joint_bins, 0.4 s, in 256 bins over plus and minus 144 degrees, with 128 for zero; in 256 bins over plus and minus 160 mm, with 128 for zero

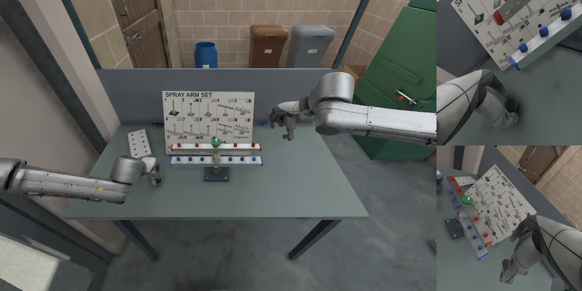R joints 63 73 -66 126 58 -57 48, 620 -221 244, 1 0 -100, 89 46 0, 28, tips 15 20 122, 17 82 123, 6 47 80, -11 43 71. L joints 62 65 -105 115 13 -51 105, 589 262 17, 0 0 -100, -100 1 0, 18, tips 14 -26 134, 17 -71 135, 7 -49 68, -11 -46 60. Torso joints 780. Base. Head -1 45. Camera 138 -1 662, 71 -1 -71, -1 -100 0

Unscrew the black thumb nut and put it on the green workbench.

128 128 128 128 128 128 128 70 128 128 128 128 128 128 128 128 128 128 128 128 128 128 128 128 128 128 128 9 128 129 128 128 128 128 128 129 129 128 128 128 128 128 128 128 128 128
